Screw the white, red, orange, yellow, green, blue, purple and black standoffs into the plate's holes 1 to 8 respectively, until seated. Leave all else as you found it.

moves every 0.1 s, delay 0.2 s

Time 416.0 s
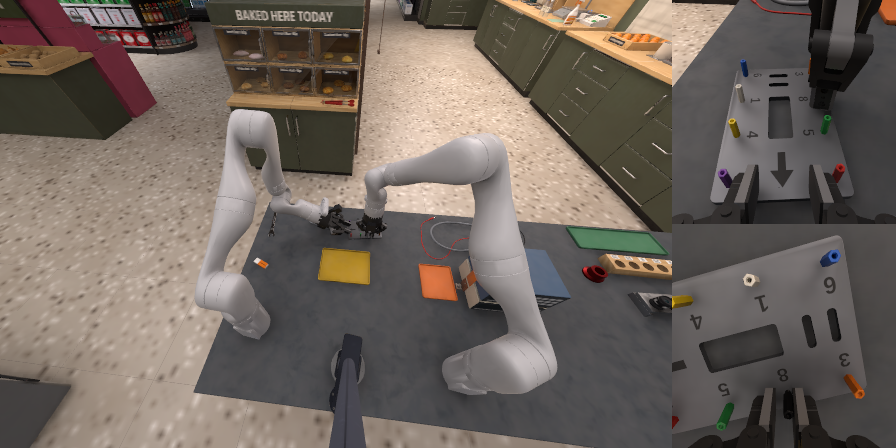C552 R538702392500600500598500480011e568569344 L515702402583556501501500400034e446579390

R506500518500497500500
R501500516500498500500
R494500507500498500500
R491500492500497500500
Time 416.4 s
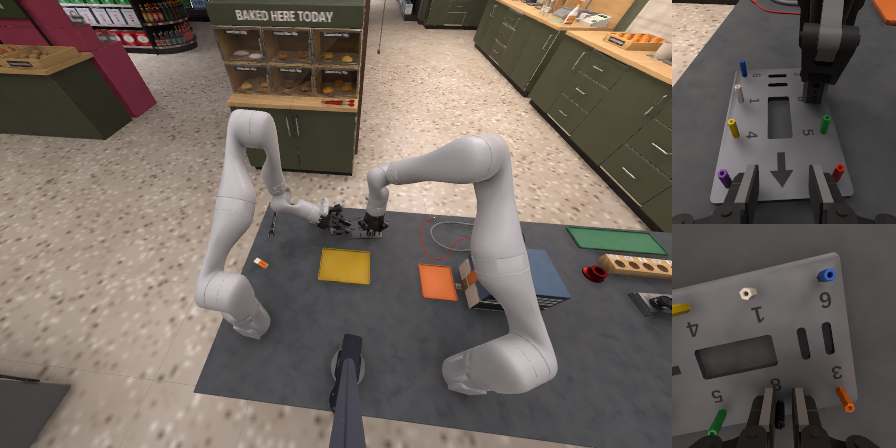C552 R540702396500600500599500485011e571570345 L515702402583556501501500400034e446579390

R494500481500496500500
R501500484500497500500
R507500494500497500500
R509500510500497500500
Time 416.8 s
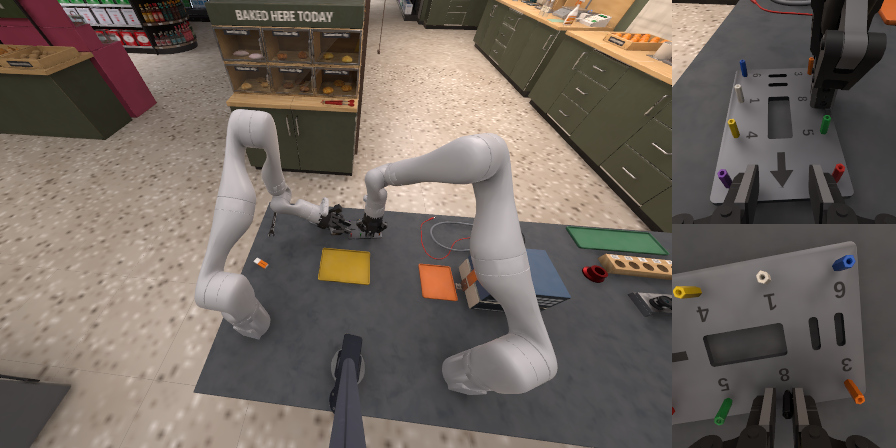C552 R538702392500600500599500490011e570569344 L515702402583556501501500400034e446579390

R504500519500497501500
R499500516500498500500
R493500506500498500500
R492501490500497500500
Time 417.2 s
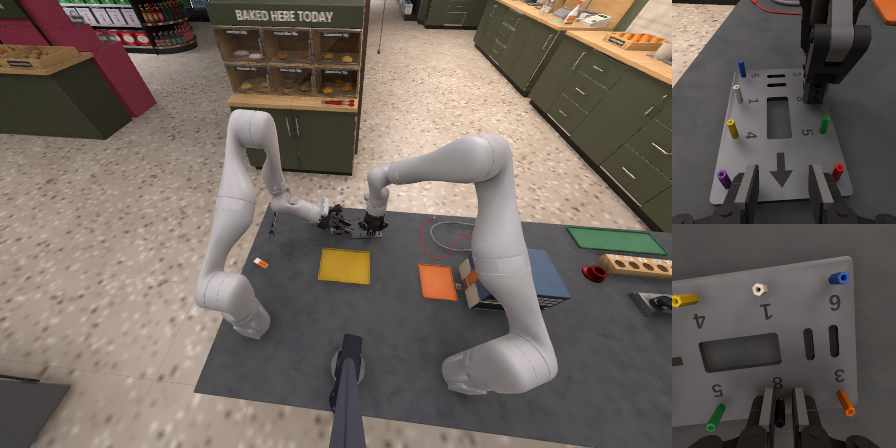C552 R540702396500600500600500494011e572570345 L515702402583556501501500400034e446579390

R497500482500497500500
R502500485500496500500
R507500495500497500500
R508500510500497500500
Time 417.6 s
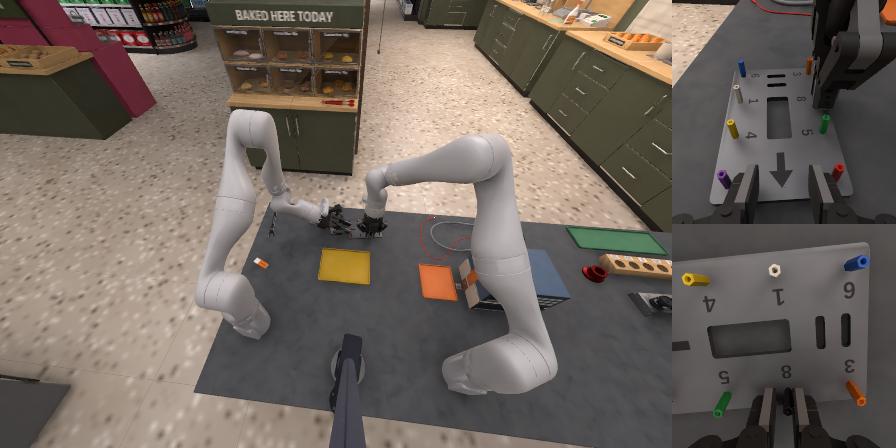C552 R538702392500600500600500499011e571569345 L515702402583556501501500400034e446579390

R503500519500497500500
R497499516500498500500
R492500504500498500500
R492501490500497500500
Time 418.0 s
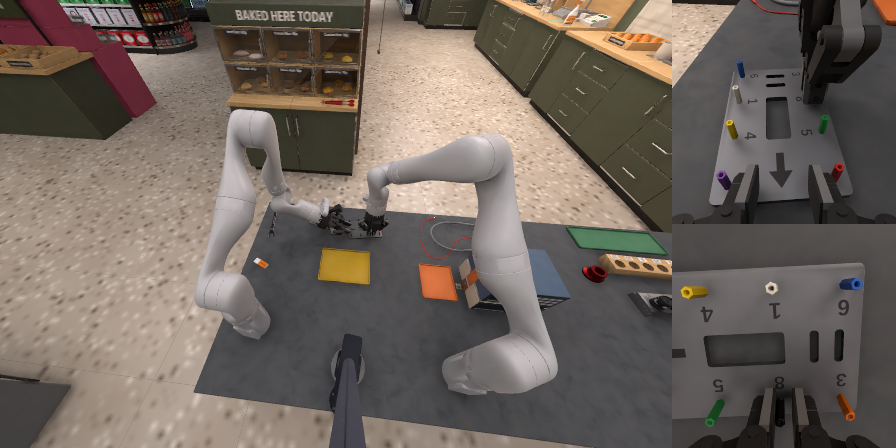C552 R540702396500600500600500504011e572570346 L515702402583556501501500400034e446579390

R498501481500497500500
R503500484500496500500
R507500495500496500500
R507500510500497500500
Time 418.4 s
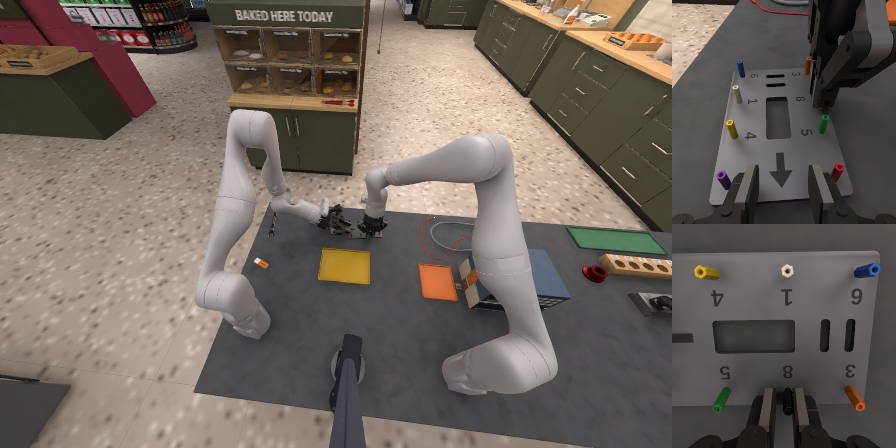C552 R539702392500600500600500508011e572569345 L515702402583556501501500400034e446579390

R501500519499498500500
R495500515500498500500
R491501502500497500500
R493501489500497500500
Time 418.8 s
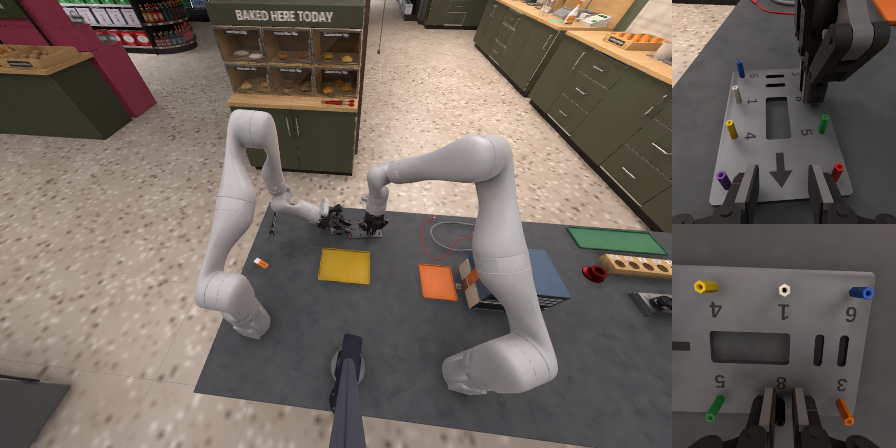C552 R540702397500600500599500512011e573570346 L515702402583556501501500400034e446579390

R500500482500497500500
R504500484500497501500
R507500495500497501500
R504500509500497500500
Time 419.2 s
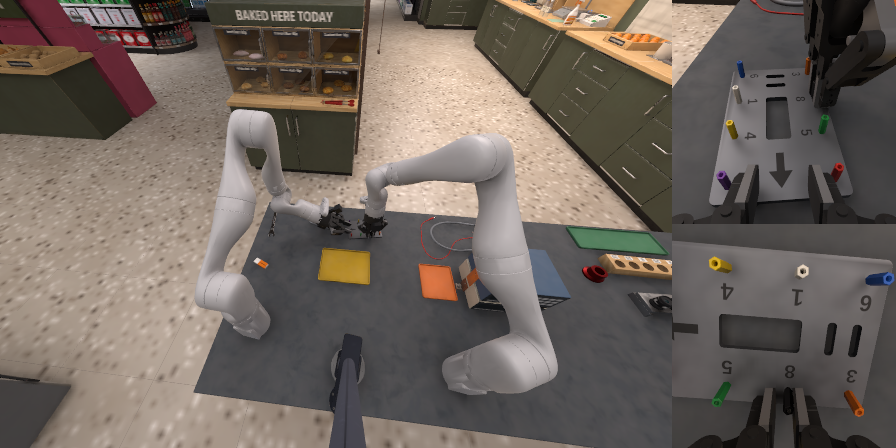C552 R539702392500600500599500517011e572569345 L515702402583556501501500400034e446579390

R497500518500497500500
R496500514
hold
hold
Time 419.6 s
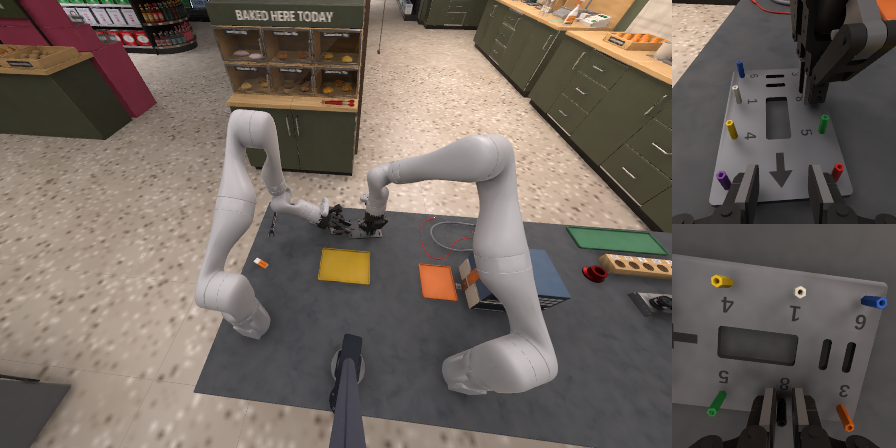C552 R539702397500600500598500521011e574570347 L515702402583556501501500400034e446579390

hold
R496500502500499500500
R494500502500498500500
R497501492500497500500
R503501483
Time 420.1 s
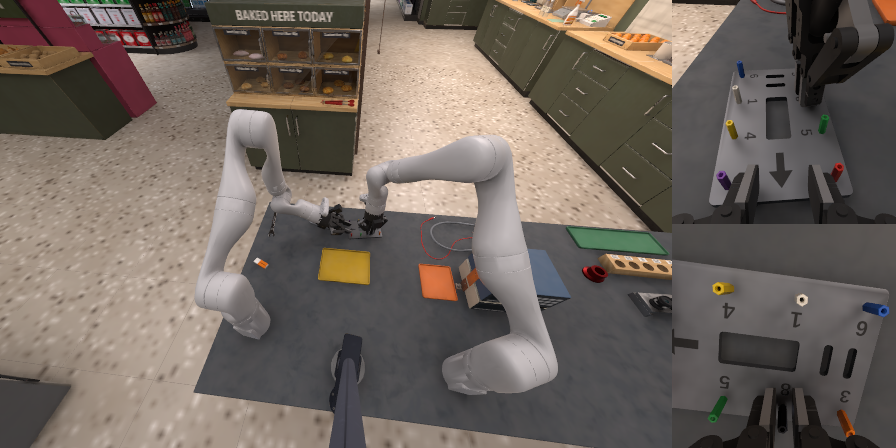C552 R539702397500600500598500522011e574571347 L515702402583556501501500400034e446579390

R507500486499498500500
R509500497500497500500
R506500512500498500500
R498500519500498500500
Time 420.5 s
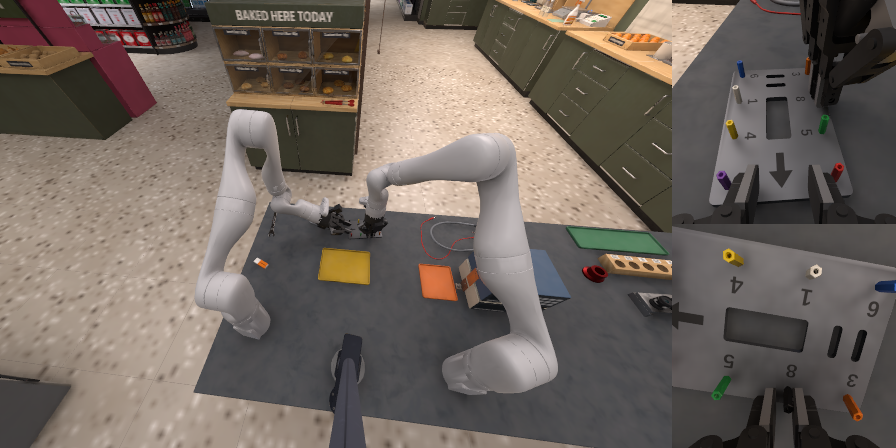C552 R539702392500600500597500525011e574569346 L515702402583556501501500400034e446579390

R494500514500498499500
R492500503500498500500
R496501489500498500500
R503501481500498500500
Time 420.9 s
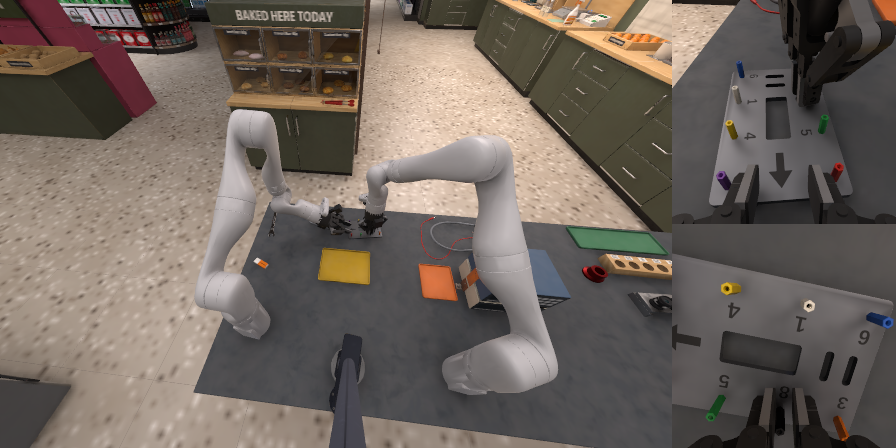C552 R539702398500600500596500529011e574572348 L515702402583556501501500400034e446579390

R507500488500497500500
R509500499
R504500512500498500500
R496500518500498500500
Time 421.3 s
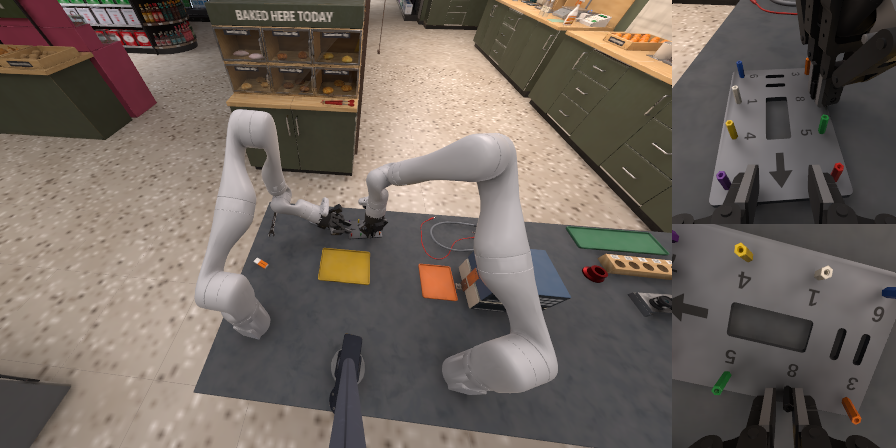C552 R540702393500600500595500533011e575569346 L515702402583556501501500400034e446579390

R493500513500498500500
R492500502500498500500 L496513497
R496501489500497500500
R505501482
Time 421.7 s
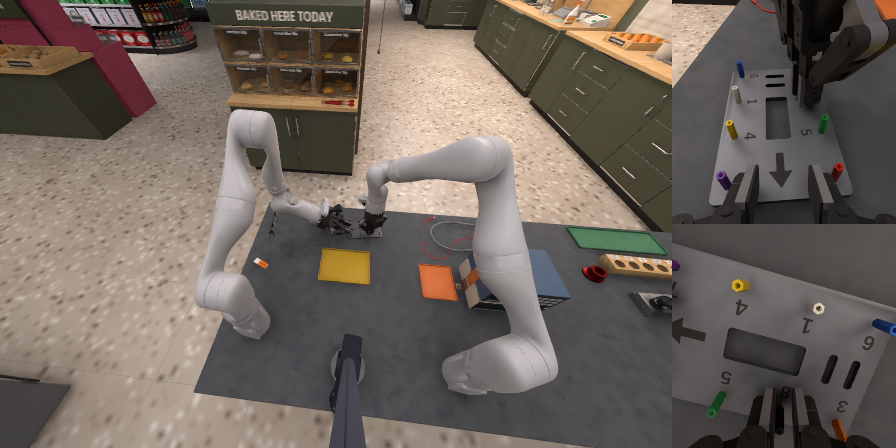C552 R539702398500600500593500535011e575572348 L515702402583556501501500400034e446579390

R509501487500498500500
R509500499500497500500
R504499513
R495500518500498500500
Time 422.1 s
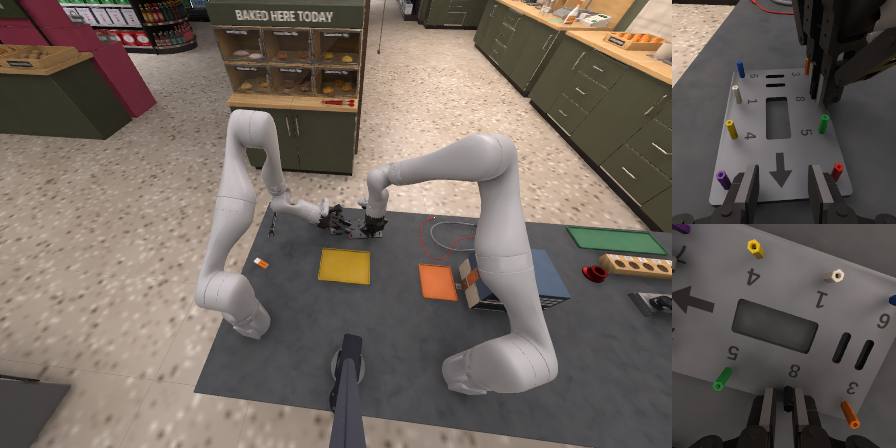C552 R540702393500600500592500539011e576570346 L515702402583556501501500400034e446579390

R492500513500498500500
R492500501500498500500
R497501488501498500500
R504500482501497500500
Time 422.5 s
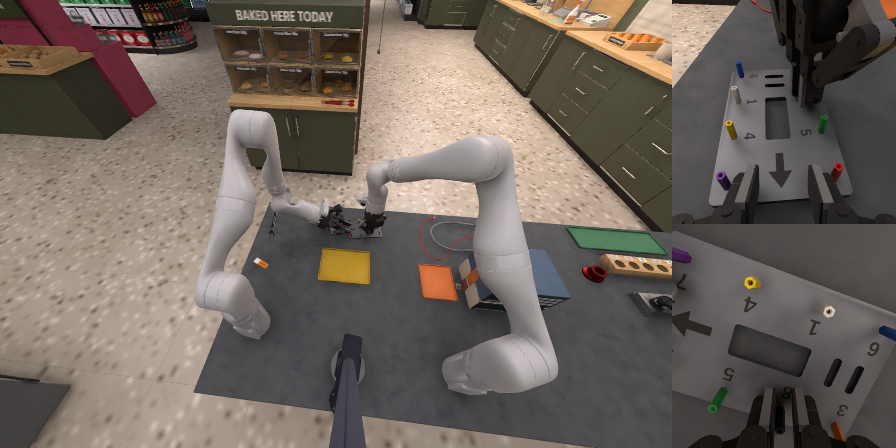C552 R539702398500600499591500542011e576573349 L515702402583556501501500400034e446579390

R509500489500497500500
R509500500499498500500e510500502
R503500512500498500500e506508507
R494501517500498500500
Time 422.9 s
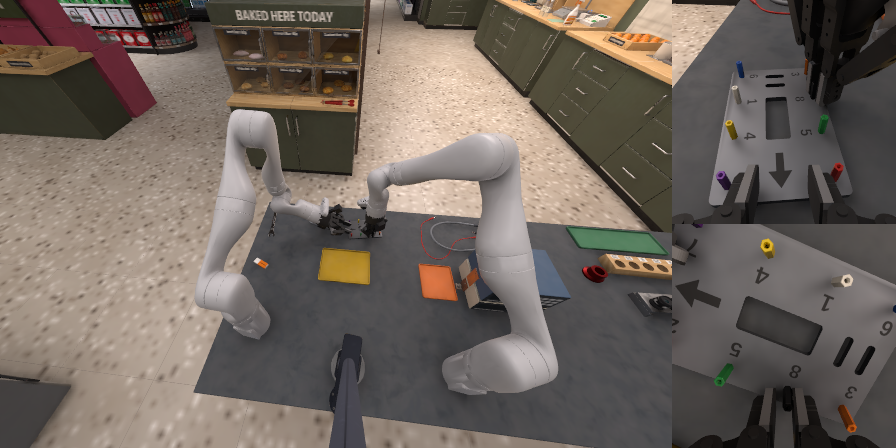C552 R540702393500600500589500546011e576570347 L515702402583556501501500400034e446579390

R491500512500498500500
R492500501500498500500
R498500489500498500500
R506500483500498500500
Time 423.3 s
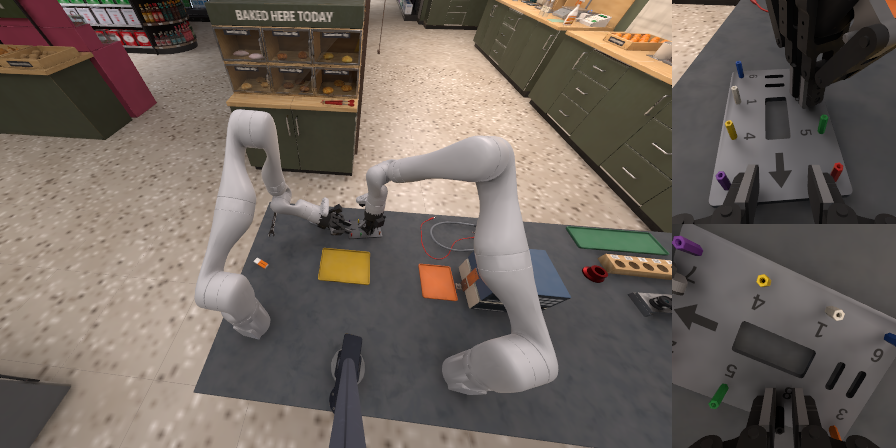C552 R539702398500600500587500549011e577573349 L515702402583556501501500400034e446579390

R510501489500498500500
R510501500500498500500
R502500513500498500500
R493500518500498500500
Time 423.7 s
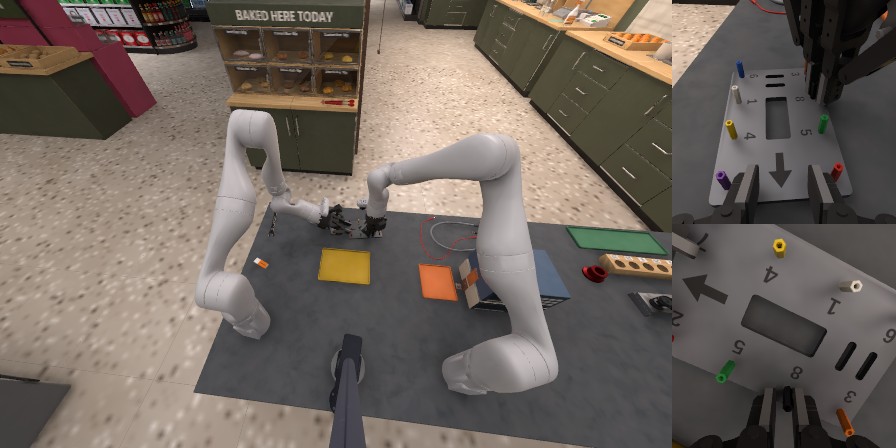C552 R540702393500600500586500552011e578570347 L515702402583556501501500400034e446579390

R490499511500498500500
R491500500500498500500
R499500488501497500500
R508500483501497499500
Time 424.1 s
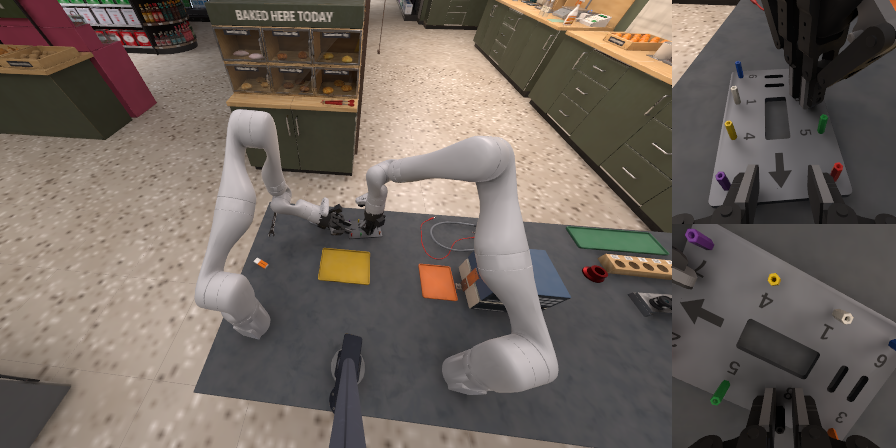C552 R539702398500600499584501554011e578573350 L515702402583556501501500400034e446579390

R511501490500498500500
R509501501499498500500
R501500512499498500500
R491500516500498500500
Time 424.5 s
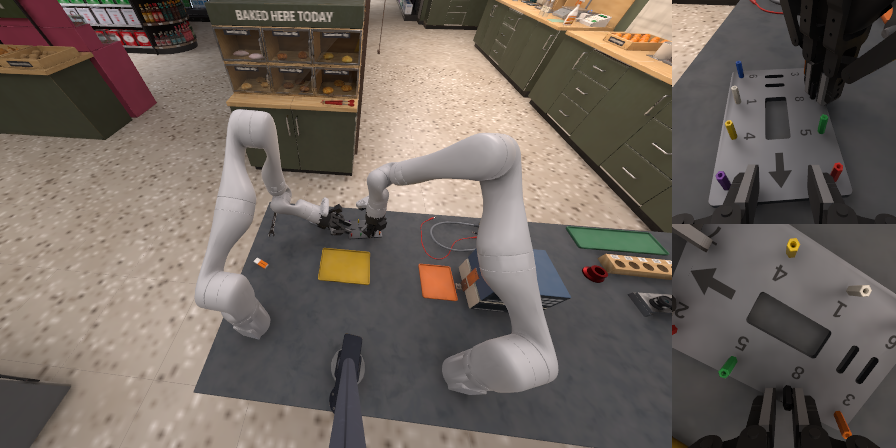C552 R540702393500600500582500558011e578570348 L515702402583556501501500400034e446579390

R489500511501498500500
R491500500500498500500
R500500488500498500500
R510500484500497500500
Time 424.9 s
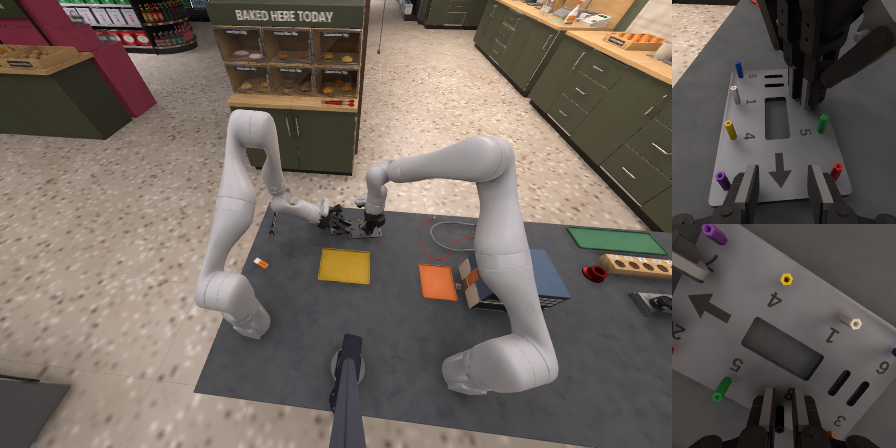C552 R538702398500600500580500560011e578573350 L515702402583556501501500400034e446579390

R512501490
R509501501499498500500
R499499513500498500500
R490500516500498500500
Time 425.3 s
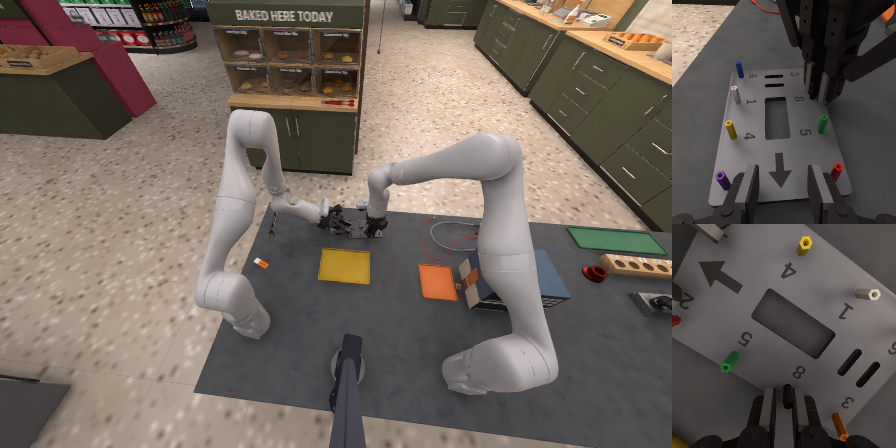C552 R541702393500600500577500563011e579571348 L515702402583556501501500400034e446579390

R489500510500498500500
R492500498500498500500
R501500490500497500500
R511500487
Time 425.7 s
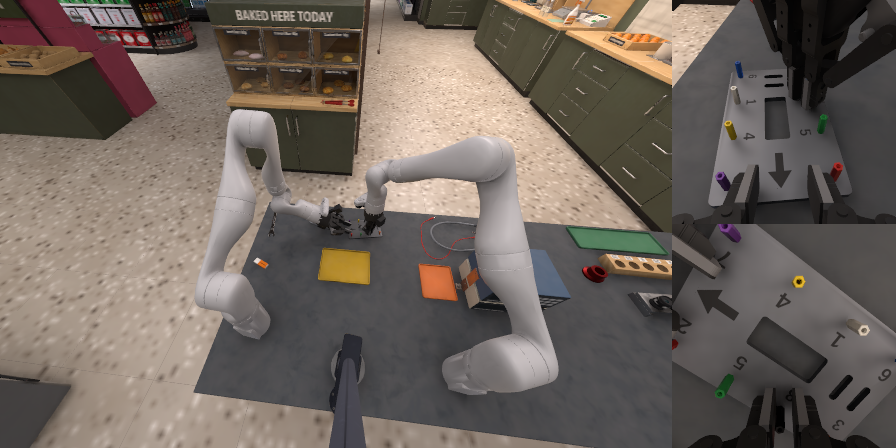C552 R538702397500600500575500566011e578574350 L515702402583556501501500400034e446579390

R510501490500499500500
hold
hold
hold
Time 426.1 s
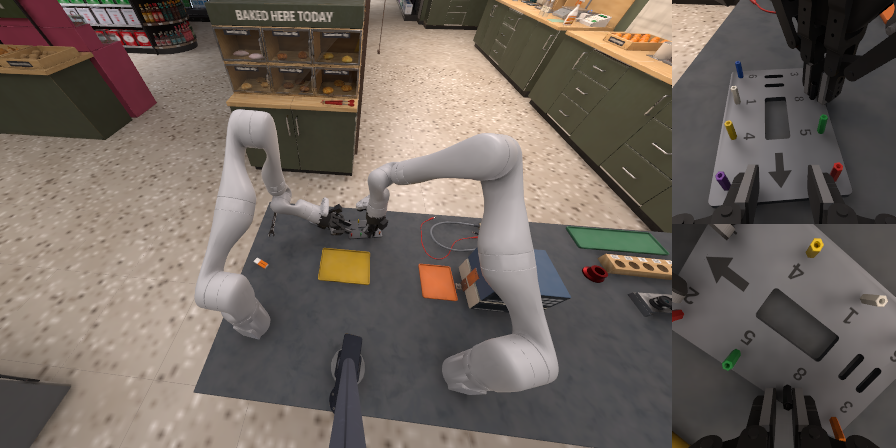C552 R540702393500600500573500568011e580571348 L515702402583556501501500400034e446579390

hold
R499500502
R498499504
R498499505
R498499504
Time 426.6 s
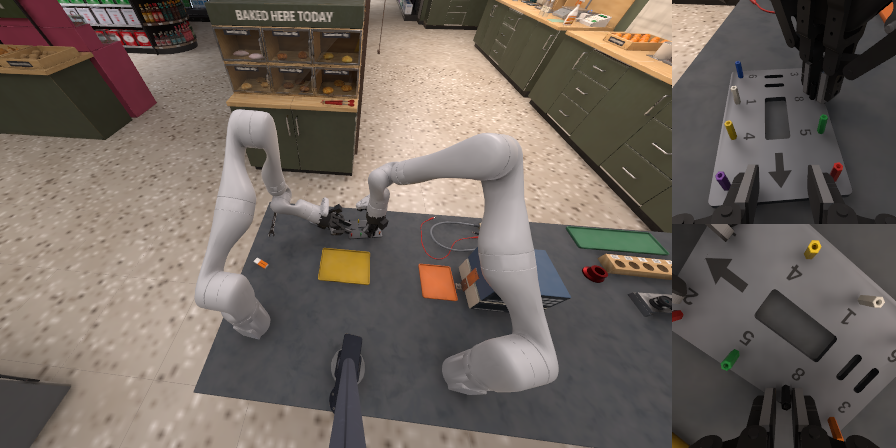C552 R540702394500600500573500568011e580571348 L515702402583556501501500400034e446579390

R499500502
R499500501
hold
R500500500500500500489
